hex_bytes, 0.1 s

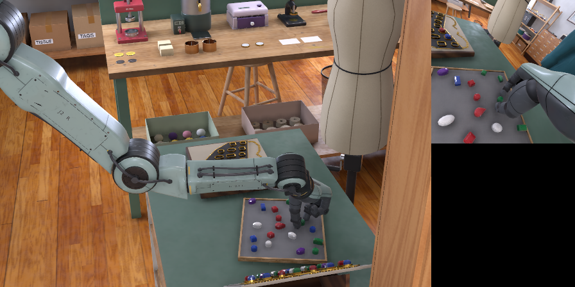R 198 966 1290, -8 99 9, 69 -1 73, 9, tips 20 36 149, 21 76 150, 8 53 90, -13 48 80. Camera 993, -1 49 87, 100 3 0

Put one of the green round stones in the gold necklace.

800800800800800800F7E8028268008017DD7FF800800800800800800
